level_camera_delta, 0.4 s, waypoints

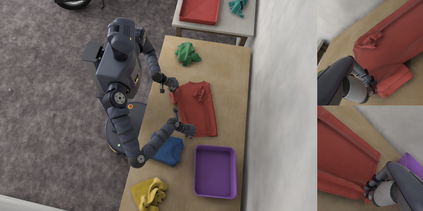R 163 1567 588, 3 100 0, 100 -3 1, 0, tips 14 39 124, 21 49 125, 4 50 125, -13 47 122, -27 48 109. L 68 1558 903, 3 100 1, -99 3 -15, 0, tips 15 -36 124, 21 -49 125, 5 -48 124, -13 -46 122, -28 -49 110. Base. Camera 2382, -2 89 45, 100 2 0

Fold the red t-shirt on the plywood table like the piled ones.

R500499501500500500500t505535482i498481490m501490494r500501500l500501500 L502493500t505465483i497521490m500507496r500499500l500500500 B500500500
